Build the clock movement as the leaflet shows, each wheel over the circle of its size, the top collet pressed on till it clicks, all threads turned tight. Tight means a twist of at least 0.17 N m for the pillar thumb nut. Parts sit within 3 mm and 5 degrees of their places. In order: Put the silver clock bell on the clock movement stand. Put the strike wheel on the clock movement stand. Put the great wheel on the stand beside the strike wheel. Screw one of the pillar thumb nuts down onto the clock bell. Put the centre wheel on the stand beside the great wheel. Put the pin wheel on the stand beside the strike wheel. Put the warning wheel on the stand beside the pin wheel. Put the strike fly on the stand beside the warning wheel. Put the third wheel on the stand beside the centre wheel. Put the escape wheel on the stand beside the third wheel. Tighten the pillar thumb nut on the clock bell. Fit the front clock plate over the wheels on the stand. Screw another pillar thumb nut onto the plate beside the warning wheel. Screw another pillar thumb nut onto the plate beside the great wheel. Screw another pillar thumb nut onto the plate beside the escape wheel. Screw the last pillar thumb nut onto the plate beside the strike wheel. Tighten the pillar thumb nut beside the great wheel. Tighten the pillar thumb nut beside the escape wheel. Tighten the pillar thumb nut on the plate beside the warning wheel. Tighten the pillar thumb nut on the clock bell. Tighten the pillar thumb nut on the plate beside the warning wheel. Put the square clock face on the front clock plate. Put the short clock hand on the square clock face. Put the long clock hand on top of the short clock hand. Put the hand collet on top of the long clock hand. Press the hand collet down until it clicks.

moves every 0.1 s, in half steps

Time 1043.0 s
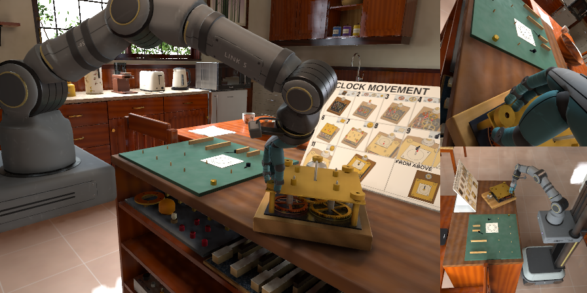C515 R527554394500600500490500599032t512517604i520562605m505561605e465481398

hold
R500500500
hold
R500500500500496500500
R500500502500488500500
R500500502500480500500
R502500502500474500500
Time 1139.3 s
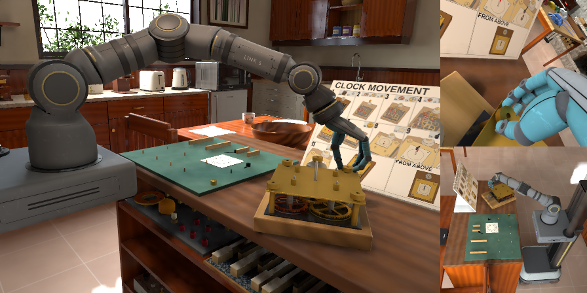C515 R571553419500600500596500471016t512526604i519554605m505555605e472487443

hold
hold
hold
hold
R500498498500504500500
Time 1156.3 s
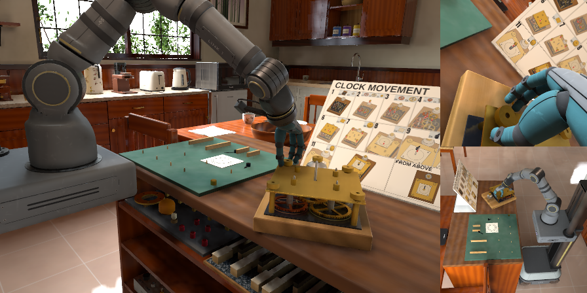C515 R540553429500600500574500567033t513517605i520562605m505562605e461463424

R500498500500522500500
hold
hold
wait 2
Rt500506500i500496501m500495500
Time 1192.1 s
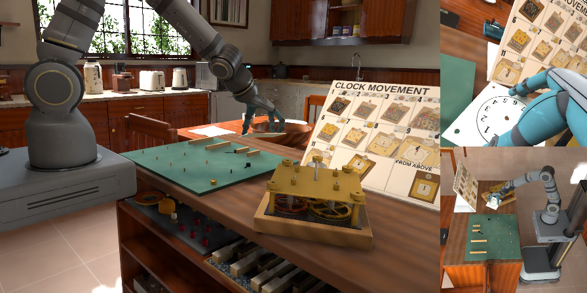C515 R528543459498597524599498517074t514498605i520578607m505591605e443452424

R537472436490538501500e485498520
R536468432490540501500e487500522
R536466428490542501500e491502523
R541460421488546502500e495502520
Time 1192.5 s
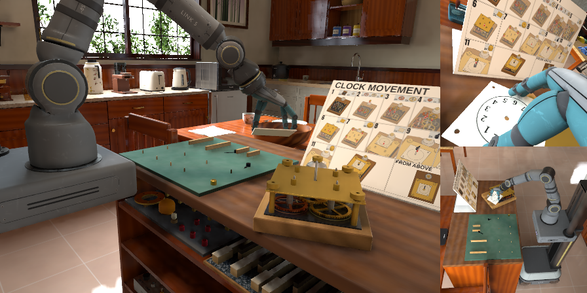C515 R533539450502598520600498499074t514498605i520578607m505591605e441452428

R547450408485554504500e504504517
R556434385483566506500e515508510
R561418365481574505500e526512504
R557408360483574508500e535516495
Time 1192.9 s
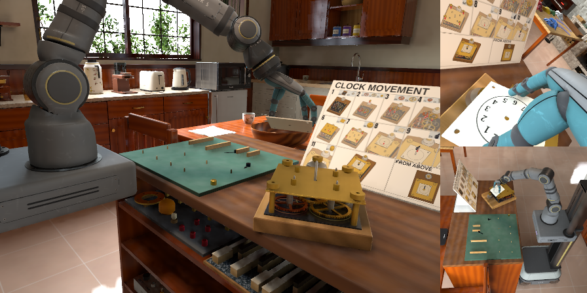C515 R542529432504599510594500465074t514498605i520578607m505591605e443452429

R548410371485568508500e542518492
R537420394489556507500e542518490
R528434417491544507500e538516489
R521448438493532505500e532514490
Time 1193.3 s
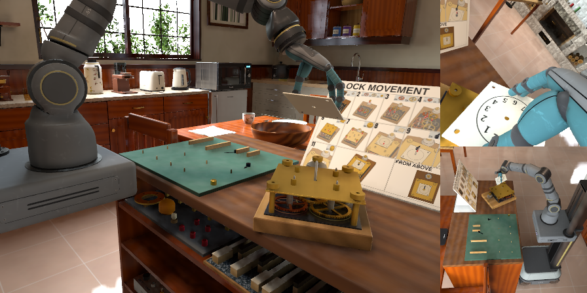C515 R549516413502600502577500436074t514498605i520578607m505591605e449455428

R514460456495522503500
R508474471498514502500
R504484484
hold
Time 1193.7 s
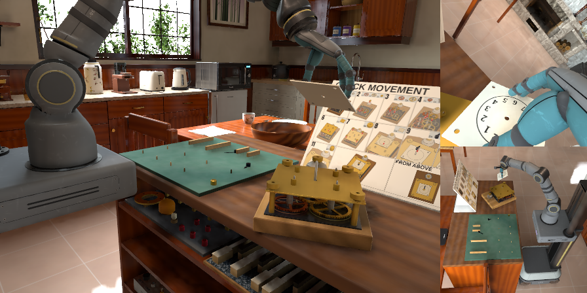C515 R551511407500600500570500428074t514498605i520578607m505591605e452457427

hold
hold
R500502500501508496500
R498510500503518492500
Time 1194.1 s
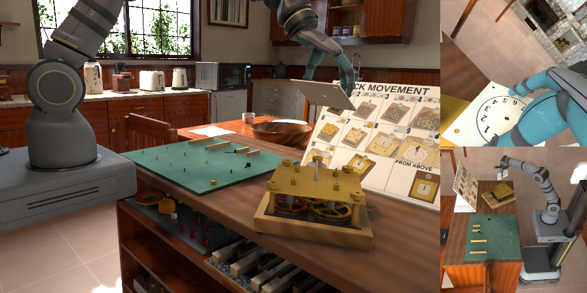C515 R551511407501600500568499427074t514498605i520578607m505591605e452457427

R498522500506536485500
R496536499509550477500
R496548499510564469500
R494554499509572465500
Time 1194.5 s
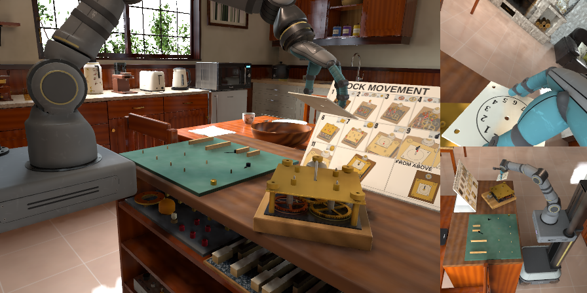C515 R551517407514599503546496411074t514498605i520578607m505591605e452457430

R494558501507576463500
R495560503505576460500
R495560503503578460500
R495560503499576460500
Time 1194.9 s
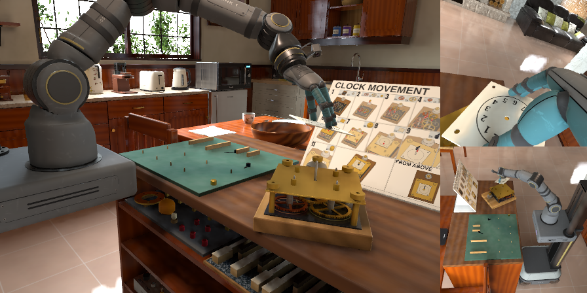C515 R550526407535594496505494400074t514498605i520578607m505591605e454462439

R495564503497574461500
R497568504495566465500
R497568504496548473500
R500560502496528483500
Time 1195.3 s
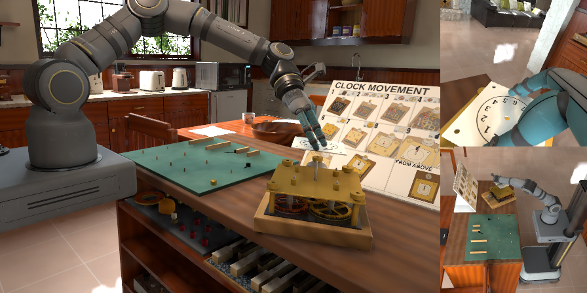C515 R550537407547586480470494405074t513498605i520578607m505591605e460472447

R498540500
R498522500
hold
R500502500
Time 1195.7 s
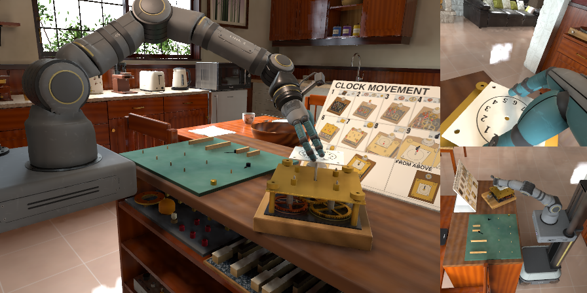C515 R550541407548585478467494406074t513498605i520578607m505591605e461476450

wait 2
R500500500
R500504500500498498500
R500510500500496498500
R500514500501494496500
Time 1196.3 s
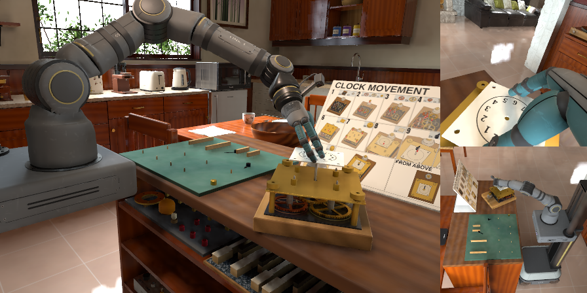C515 R550541407549585479468495405074t513498605i520578607m505591605e461476450

R500514500
R500514500
R500514500
R500514500
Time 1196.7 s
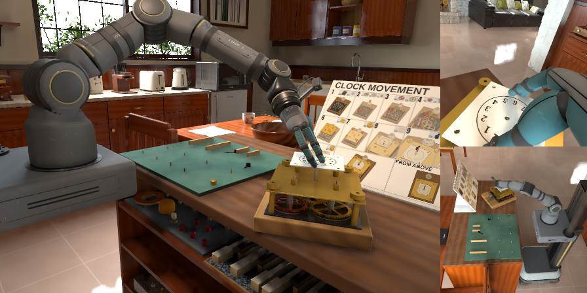C515 R550544407550584480470495405074t513498605i520578607m505591605e461476450

R500514498
R500514498
R500516500
R500516500
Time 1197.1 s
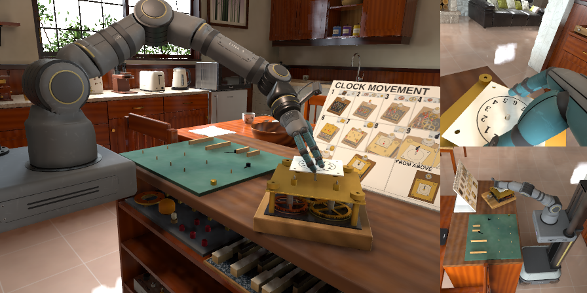C515 R550546407550584480470495405074t513498605i520578607m504591605e462478451

R500516500
R500514500
R500514500
R500514500
